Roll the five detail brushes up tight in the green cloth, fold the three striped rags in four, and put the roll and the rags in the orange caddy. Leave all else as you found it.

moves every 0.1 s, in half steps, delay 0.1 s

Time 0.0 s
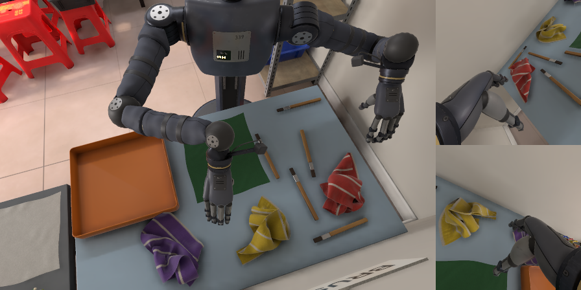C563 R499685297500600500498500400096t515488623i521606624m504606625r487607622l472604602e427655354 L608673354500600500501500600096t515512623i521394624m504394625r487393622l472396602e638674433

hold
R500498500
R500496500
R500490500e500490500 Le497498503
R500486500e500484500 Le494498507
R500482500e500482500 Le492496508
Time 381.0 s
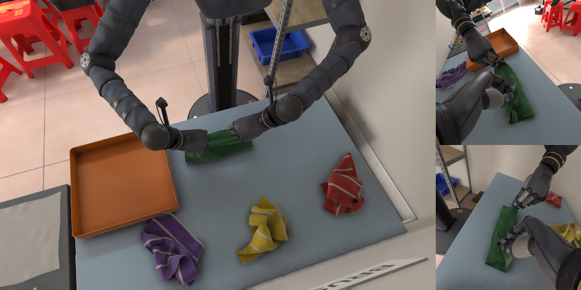C563 R474694350490595530599506513000t515537625i525549625m508550626r490543556l478542551e404642388 L513693360492595530596499530000t519447622i523431625m506445624r490457556l478458550e595640407

R502498490502498500500 L504496491501500502500
R503496486 L507496485
R505494479502500500500 L508496481504500501500e494488488
R503494476504498501500 L509494479504500501500
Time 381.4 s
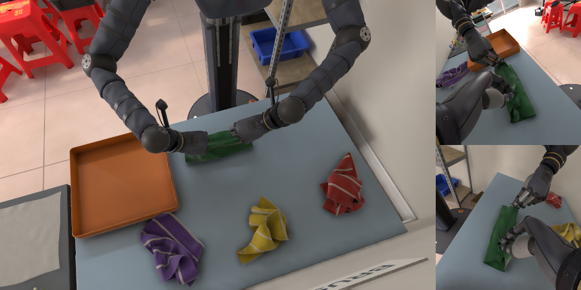C563 R475693348490595530599506514000t515537625i525549625m508550626r490543556l478542551e406642387 L514692358491595530595500530000t519447622i523431625m506445624r490457556l478458550e595640407

R504494474504498499500 L511494478503500503500
R504494472504498499500 L511494478
R504494472 L512494476504500501500
R504494474502498500500 L512494476
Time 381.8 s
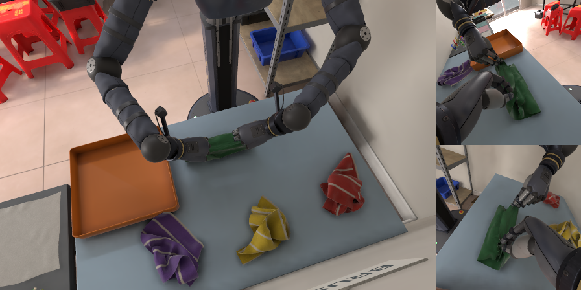C563 R476692343490594533599505515000t515537625i525549625m508550626r490543556l478542551e411642383 L516691354490594533596500530000t519447622i523431625m506445624r490457556l478458550e593638404

R503494476502498500500 L509494478502500500500
R505494479504498501500 L508494481502500500500
R504496484 L507496485501500502500
R501496488 L507496489501500502500
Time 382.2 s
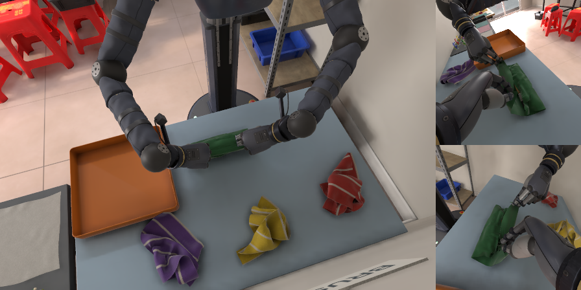C563 R477691337489593535598505517000t515537625i525549625m508550626r490543556l478542551e416642378 L518690349489593535596500529000t519447622i523431625m506445624r490457556l478458550e590636402

R502496492
R501498496 L502498499
hold
L500500498
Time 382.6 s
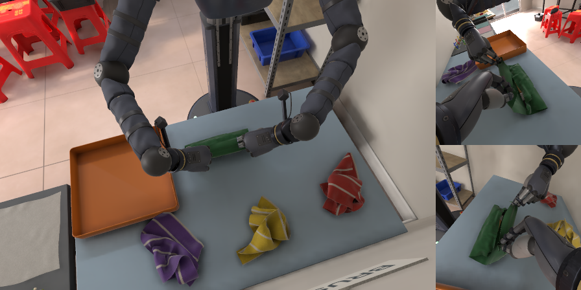C563 R477690335489593535598505517000t515537625i525549625m508550626r490543556l478542551e417641377 L519689348488593536596501529000t519447622i523431625m506445624r490457556l478458550e589636401

hold
L500500500
hold
R500502498 L502502499
R501504496 L503504497498500500500
R502506492496500499500 L504506493497500497500
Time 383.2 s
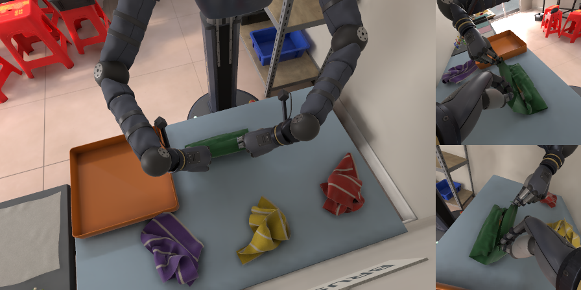C563 R477690335489593535598505517000t515537625i525549625m508550626r490543556l478542551e417641377 L519689347489593536596500529000t519447622i523431625m506445624r490457556l478458550e589636401

R503510488494500499500 L505510489495500497500
R504514482492500498500 L506514483492500498500
R507516479490500498500 L508516481492500498500
R507516479490500498500 L509518479491500496500
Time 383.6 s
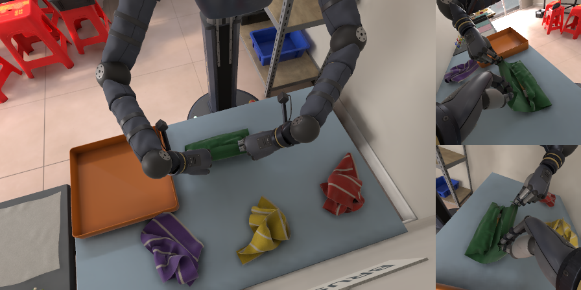C563 R477693333490594532598505517000t515537625i525549625m508550626r490543556l478542551e419642376 L520692345490594532596500529000t519447622i523431625m506445624r490457556l478458550e588636401

R505516479491498496500 L507518477491500496500
R505518477491500496500 L507518477490500498500
R505518477490500498500 L509518478490500498500
R505518479490500498500 L509520479491498496500
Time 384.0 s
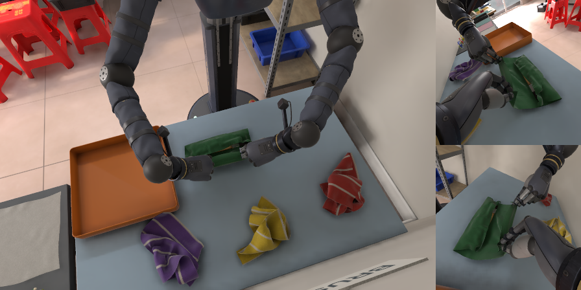C563 R479697327493596525599503517000t515537625i525549625m508550626r490543556l478542551e421643375 L522696339492596526596500529000t519447622i523431625m506445624r490457556l478458550e585636400

R504520481490500498500 L508522481491498496500
R504522482492502498500 L508524483492500498500
R504522482494502499500 L508524483494500499500
R504522481494502499500 L508524483495500497500
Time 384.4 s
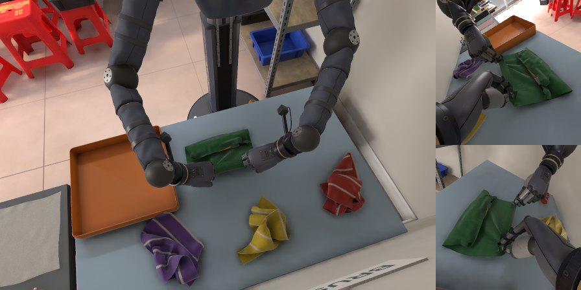C563 R480701323494598519599503516000t515537625i525549625m508550626r490543556l478542551e424644375 L523700335494598519595500530000t519447622i523431625m506445624r490457556l478458550e583637399

R504524482494502499500 L506526483495500497500
R504524484494502499500 L508526483494500499500
R504522484494502499500 L506524485494500499500
R504518484494502501500 L505520487494500499500e483494492
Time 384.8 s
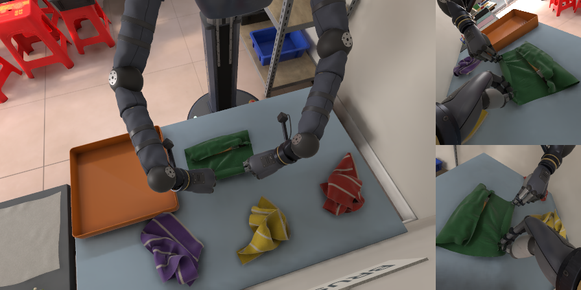C563 R481706319496599515599502514000t515537625i525549625m508550626r490543556l478542551e428645374 L525706331495599516595500530000t519447622i523431625m506445624r490457556l478458550e578637398

R503516488 L505516489e485492493
R502510492496502499500 L506512491496500499500e489494493
R501506494 L501508496e493494496
L500502498e497494495
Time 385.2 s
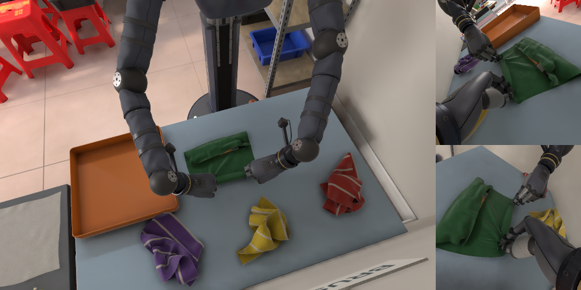C563 R482710316496599512599502513000t515538625i525549625m508550626r490543556l478542551e430645373 L526710328496599513595500530000t519447622i523431625m506445624r490457556l478458550e574636397

Le501496496
R500500500 L502500499
hold
hold
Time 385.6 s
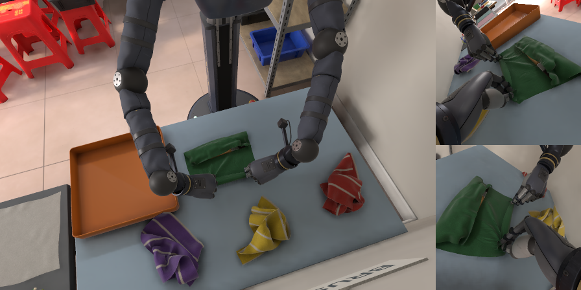C563 R482710316496599512599502513000t515538625i525549625m508550626r490543556l478542551e431645373 L526710328496599512595500530000t519447622i523431625m506445624r490457556l478458550e574635396

hold
Rt501512496i498497499m498497497r500500501l500500501
Rt500488502i502520504m500520503r500500503
Rt500460500i502546502m501542502r500496506l501498505
Rt500449498i501548500m500553499r500497508l501498508
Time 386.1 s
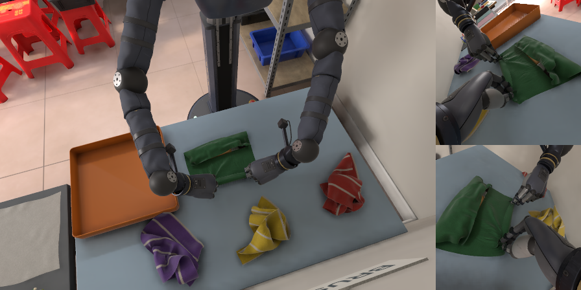C563 R482710315496599512599502513008t515535626i525558628m507559628r490543558l478542551e431645373 L526710328496599512595500530000t519447622i523431625m506445624r490457556l478458550e574635396

Ri499534497
Ri497519495m498519496r500500504
hold
Rr500500501
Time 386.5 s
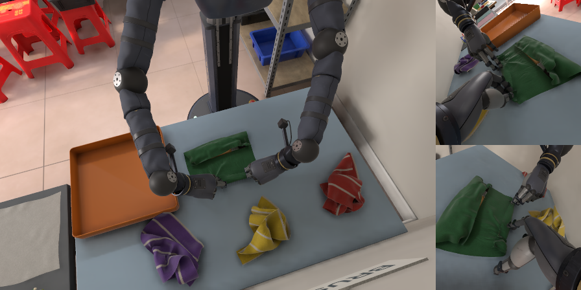C563 R482710315496599512599502513096t515489623i525602625m507606625r490540565l479540559e431645373 L526710328496599512595500530000t519447622i523431625m506445624r490457556l478458550e574635396

hold
Ri500504499
Rl500499500
hold
hold
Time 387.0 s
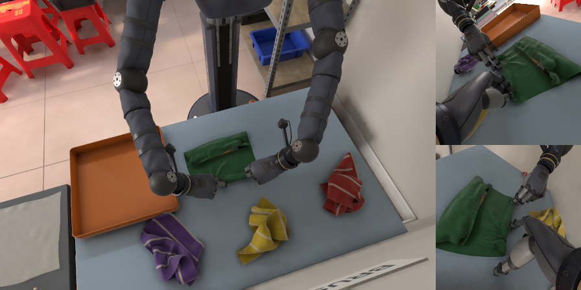C563 R482710315496599512599502513096t515488623i524605625m506606625r490540566l479539559e431645373 L526710328496599512595500530000t519447622i523431625m506445624r490457556l478458550e574635396

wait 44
R500498500
R500494502498498500500
R501488502
R501486504
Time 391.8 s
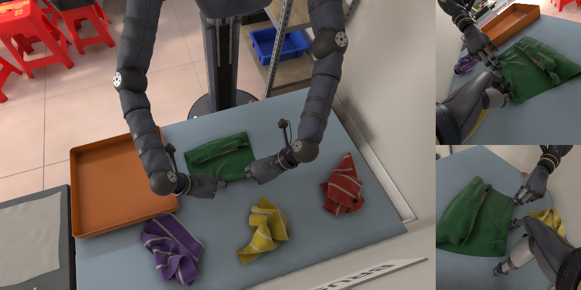C563 R482710316496599511599502513096t515488623i524606624m506606625r490540566l478539559e430645373 L526710328496599512595500530000t519447622i523431625m506445624r490457556l478458550e574635396

R499484504498500500500
R499482506497498497500
R500482510
R501484515498498500500
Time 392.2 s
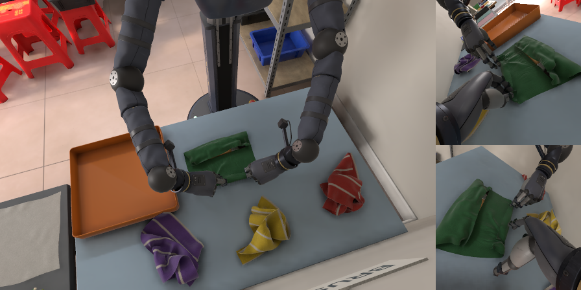C563 R482706316497600509599502514096t515488623i524606624m506606625r490540566l478539559e427645374 L526710328496599512595500530000t519447622i523431625m506445624r490457556l478458550e574635396

R502488517496496499500
R503492521496496499500
R504494526496496499500
R506496528497496497500
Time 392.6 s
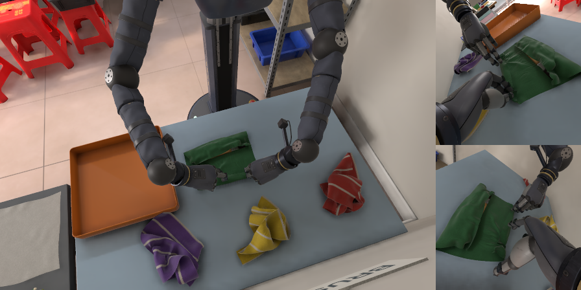C563 R482704320497600507599501516096t515488623i524606624m506606625r490540566l478539559e423645377 L526710328496599512595500530000t519447622i523431625m506445624r490457556l478458550e574635396

R505498530497496497500e474502516
R505498530496496499500
R505498532496494499500
R505498530497494497500
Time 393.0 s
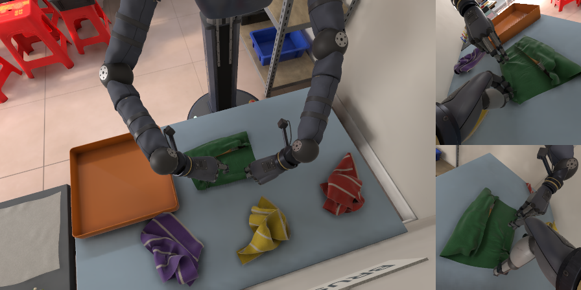C563 R484703326498600504598501519096t515488623i524606624m506606625r490540566l478539559e418646381 L526710328496599512595500530000t519447622i523431625m506445624r490457556l478458550e574636396

R506498528497496497500
R508500527496496499500
R513502525496496499500
R517502522
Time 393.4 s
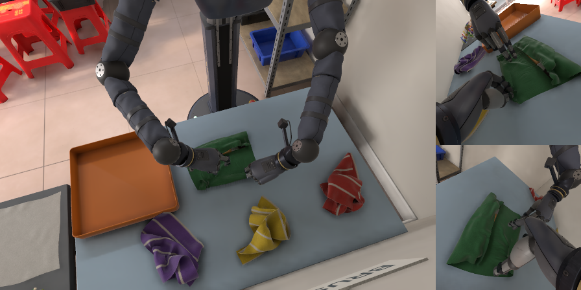C563 R485703332500600501597500523096t515488623i524606624m506606625r490540566l478539559e414647384 L526710328496599512595500530000t519447622i523431625m506445624r490457556l478458550e574635396

R520504521498498500500
R520506519496496499500
R521506517
R523506518499498498500
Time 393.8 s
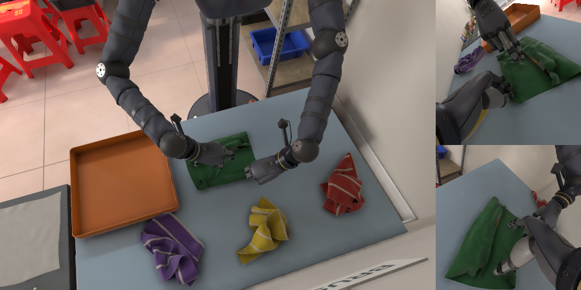C563 R489704337500600498597500525096t515488623i524606624m506606625r490540566l478539559e414648386 L526710328496599512595500530000t519447622i523431625m506445624r490457556l478458550e574635396

R523506518498498500500
R519506517498496500500
R517506514498496500500
R516504512498498500500
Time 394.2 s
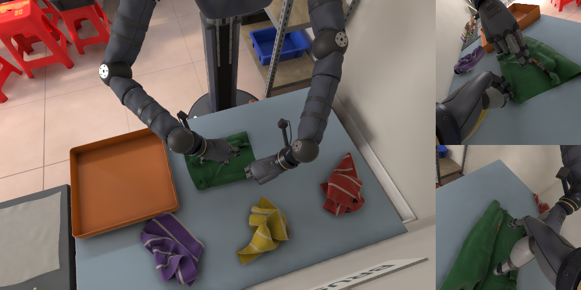C563 R494705340501600497596500527096t515488623i524606624m506606625r490540566l478539559e415650387 L526710328496599512595500530000t519447622i523431625m506445624r490457556l478458550e574635396

R512502509498500500500
R509502506498500500500
hold
R501500502
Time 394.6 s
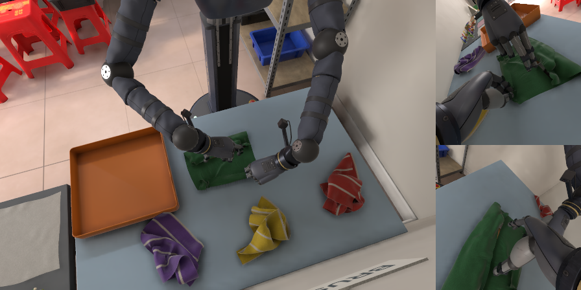C563 R496706342501600495596500528096t515488623i524606624m506606625r490540566l478539559e416651387 L526710328496599512595500530000t519447622i523431625m506445624r490457556l478458550e574635396

hold
hold
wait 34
R500502500
R500504500
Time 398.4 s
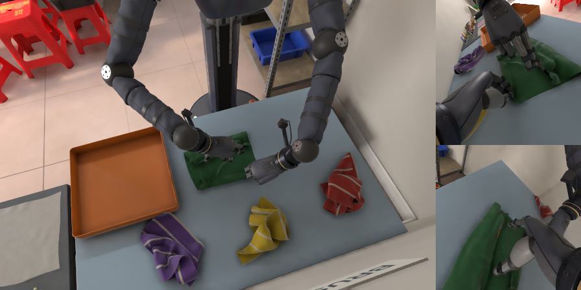C563 R496706342501600495596500528096t515488623i524606624m506606625r490540566l478539559e416651387 L526710328496599512595500530000t519447622i523431625m506445624r490457556l478458550e574635396

R500506500500500498500
R500510502
R500512502500500498500
R500512502500500498500
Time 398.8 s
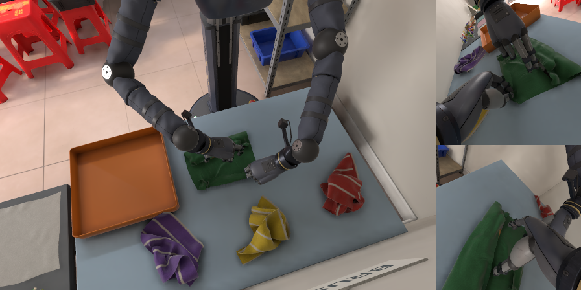C563 R496708343502600495596499528096t515488623i524606624m506606625r490540566l478539559e416652388 L526710328496599512595500530000t519447622i523431625m506445624r490457556l478458550e574635396

R500512500
R500510500500500498500
R500510502
R498510501500502498500
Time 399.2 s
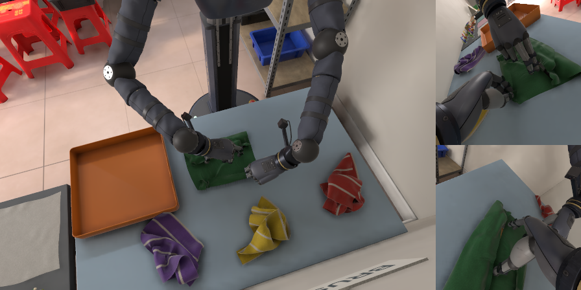C563 R496710343504600496596498528096t515488623i524606624m506606625r490540566l478539559e417652389 L526710328496599512595500530000t519447622i523431625m506445624r490457556l478458550e574635396

R497508503
R499504506
R499502506
R498502508
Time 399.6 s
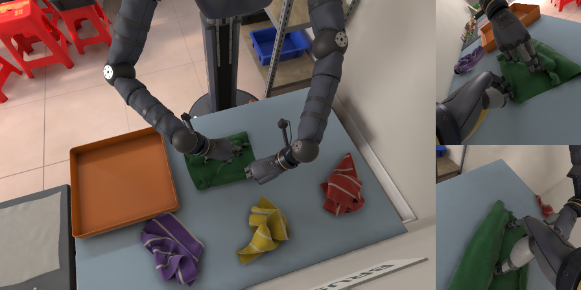C563 R496712343504600496596497527096t515488623i524606624m506606625r490540566l478539559e416653390 L526710328496599512595500530000t519447622i523431625m506445624r490457556l478458550e574635396

R498500508500502500500
R498500508
R496498507
R498500510
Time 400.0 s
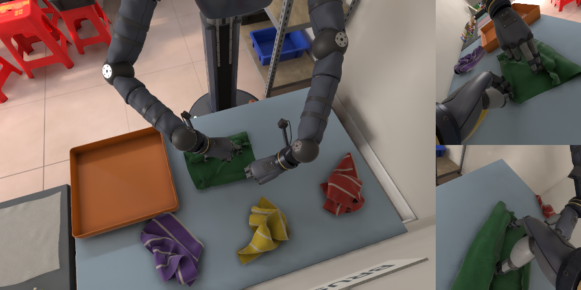C563 R496712345504600496596497526096t515488623i524606624m506606625r490540566l478539559e415653391 L526710328496599512595500530000t519447622i523431625m506445624r490457556l478458550e574635396

R498500508500502500500
R498500508
R498500508
R498500508
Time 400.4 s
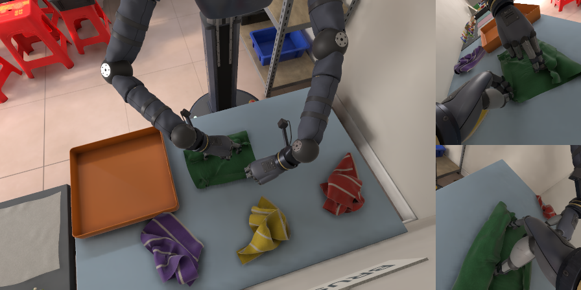C563 R495712347504600496597497526096t515488623i524606624m506606625r490540566l478539559e414653392 L526710328496599512595500530000t519447622i523431625m506445624r490457556l478458550e574635396

R497500505
R497500503
R500500502
hold
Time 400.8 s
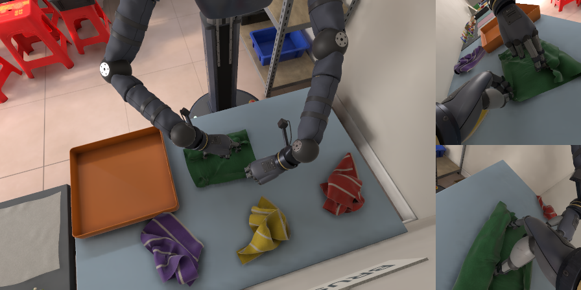C563 R495712348504600496597497525096t515488623i523606624m506606625r490540566l478539559e413653393 L526710328496599512595500530000t519447622i523431625m506445624r490457556l478458550e574635396

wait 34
R500500502500502500500
hold
R499500504500502500500
R498500508
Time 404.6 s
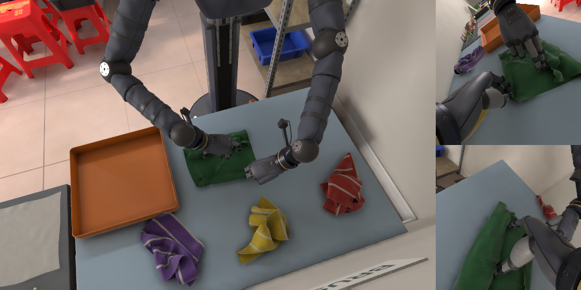C563 R495712348504600496597497525096t515488623i523606624m506606625r490540566l478539559e413653393 L526710328496599512595500530000t519447622i523431625m506445624r490457556l478458550e574635396

R498500508500502500500
R498500508500504500500
R498498508
R498498508500502498500
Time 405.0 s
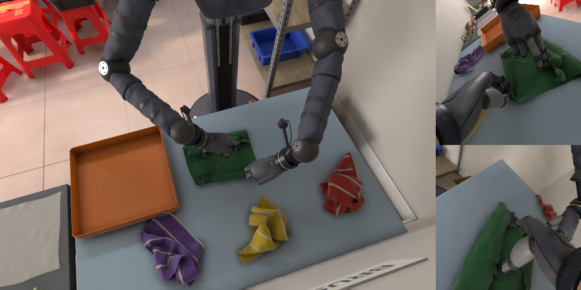C563 R494712350504600496597497523096t515488623i523606624m506606625r490540566l478539559e411653394 L526710328496599512595500530000t519447622i523431625m506445624r490457556l478458550e574635396

R496500507
R496500507500502500500
R498500508500504500500
R498500508
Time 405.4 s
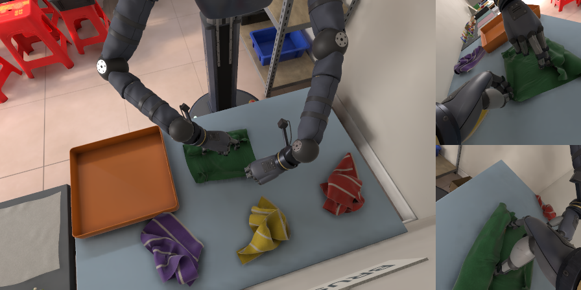C563 R494712351505600496598496521096t515488623i523606624m506606625r490540566l478539559e410653395 L526710328496599512595500530000t519447622i523431625m506445624r490457556l478458550e574635396

R499500506500502500500
R499500504
R499500504
hold
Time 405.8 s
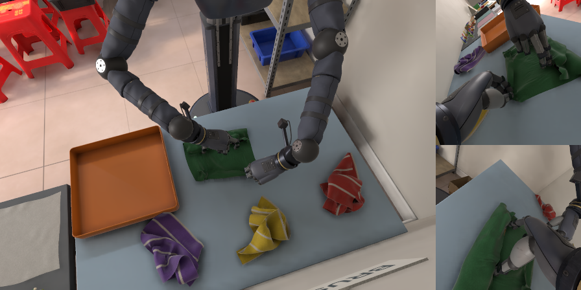C563 R493712352505600496598496520096t515488623i523606624m506606625r490540566l478539559e409653396 L526710328496599512595500530000t519447622i523431625m506445624r490457556l478458550e574636396

Ri501499500
Ri501500500
hold
R500500500500502500500
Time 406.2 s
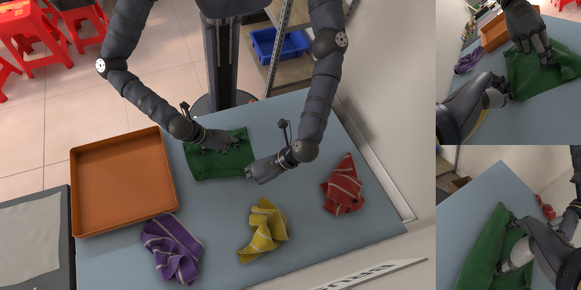C563 R493712352505600496598496520096t515488623i524606624m506606625r490540566l478539559e409653396 L526710328496599512595500530000t519447622i523431625m506445624r490457556l478458550e574636396

hold
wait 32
R500498500t500511502i500492501m500494500
Ri500485501m500487500
R501496496500498500500i500486501m500487500
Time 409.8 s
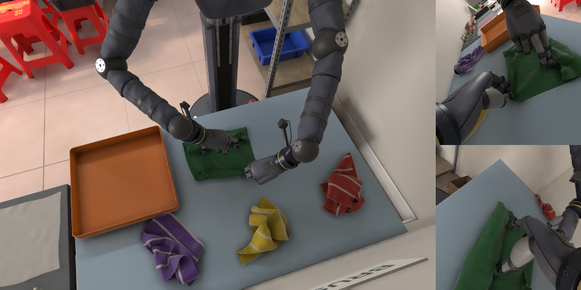C563 R493712352505600496598496519096t515490623i524604625m506605625r490540566l478539559e409653397 L526710328496599512595500530000t519447622i523431625m506445624r490457556l478458550e574635396

R501494494t501505500i500495500m500495500
R503490497501502502500t500504500i500498500m500495500
R503488497501504502500t500504500
R500484498501506502500i500498500m500497500
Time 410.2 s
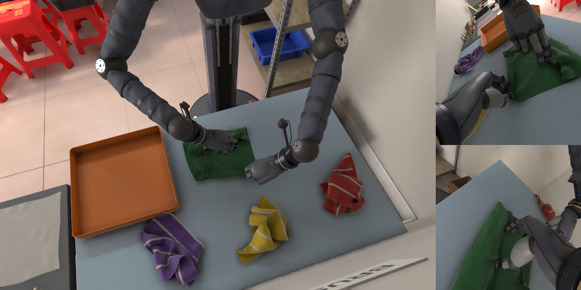C563 R493710352504600496598497519078t515500624i524592625m506594625r490540566l478539559e409652396 L526710328496599512595500530000t519447622i523431625m506445624r490457556l478458550e574635396

R500482500501510502500t500507500i499495500m500496500r500500498l501501499
R501480502503512503500t500502500i500499500m500499500r500501500l501500500
R501480504503514503500t500500499i500501500r500500501
R501482504503518503500t500498500m500501500r500500501l500500501
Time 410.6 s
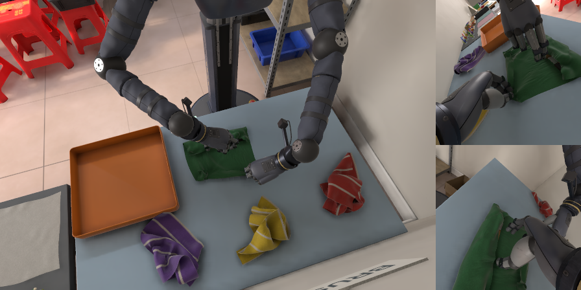C563 R494707352502600498599498512068t515506625i523588625m506589625r490540565l479539559e408651395 L526710328496599512595500530000t519447622i523431625m506445624r490457556l478458550e574635396

R501484506503522503500
R501488506504526501500
R500494508502530500500
R500498510500534500500
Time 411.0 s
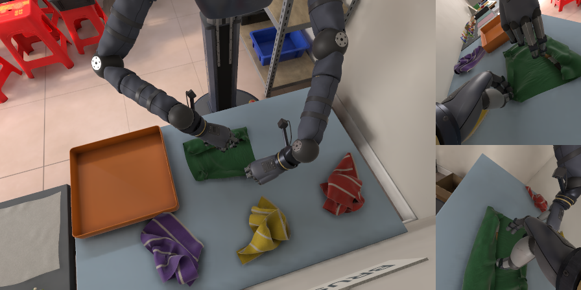C563 R494703353500600500600500496071t515504624i524590625m506590625r490540566l479539560e406651397 L526710328496599512595500530000t519447622i523431625m506445624r490457556l478458550e574635396

R499502512500538500500
R501502513500538500500
R502502511500538500500
R502502511500538500500
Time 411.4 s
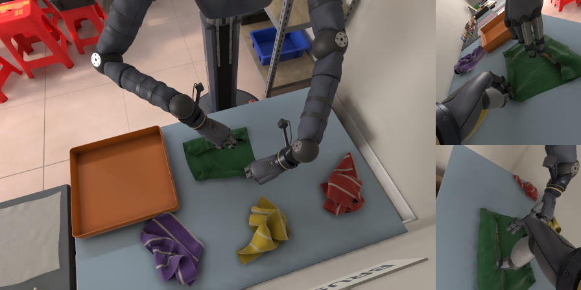C563 R494703355500600501595500469071t515504625i524590625m506590625r490540566l479539560e404653403 L526710328496599512595500530000t519447622i523431625m506445624r490457556l478458550e574635396

R501502513500540500500
R499502512500540500500
R499502512500538502500
R500502510500538502500
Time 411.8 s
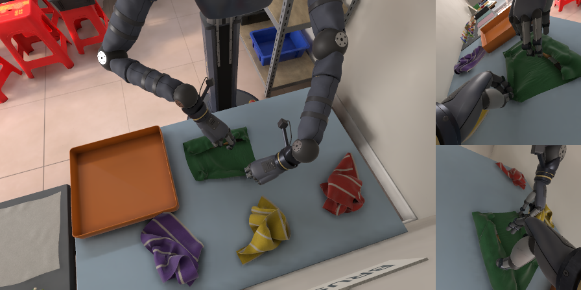C563 R494704357501600501582500443071t515504625i524590625m506590625r490540566l479539560e405658412 L526710328496599512595500530000t519447622i523431625m506445624r490457556l478458550e574635396

R502502511500538500500
R501502513500538500500
R499502512500538502500
R499502512500538502500
